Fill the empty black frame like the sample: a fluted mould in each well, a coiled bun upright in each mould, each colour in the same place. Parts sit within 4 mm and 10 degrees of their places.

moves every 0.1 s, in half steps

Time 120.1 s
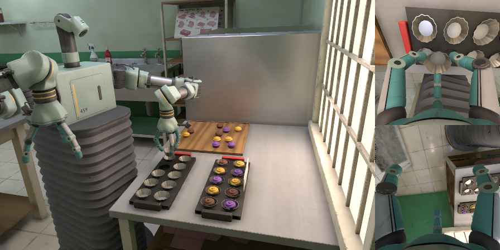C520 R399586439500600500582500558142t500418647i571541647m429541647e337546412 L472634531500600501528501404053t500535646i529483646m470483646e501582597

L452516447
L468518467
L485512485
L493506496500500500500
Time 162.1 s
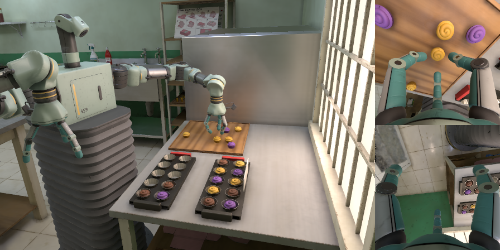C520 R399586439500600500582500558142t500418647i571541647m429541647e337546412 L531638588500600500562500422050t500533647i529483647m472484647e487570643

hold
hold
L496512501
L496526501
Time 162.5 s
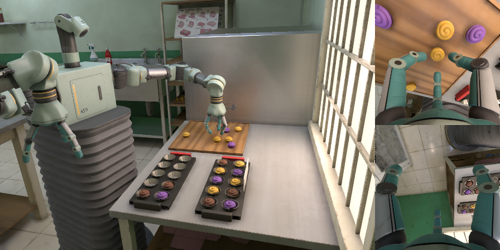C520 R399586439500600500582500558142t500418647i571541647m429541647e337546412 L530639588500600500562500422050t500533647i529483647m472484647e487570643

L496540501
L498540502
L498534502
L498520502
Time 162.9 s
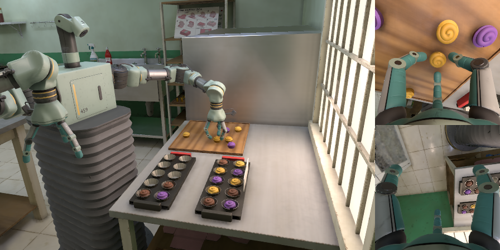C520 R399586439500600500582500558142t500418647i571541647m429541647e337546412 L530646588500600500562500422050t500533647i529483647m472484647e487573643

L498508500
hold
L498498500
Lt500496500i496502500m504502500
Lt500488500i490506500m510506500
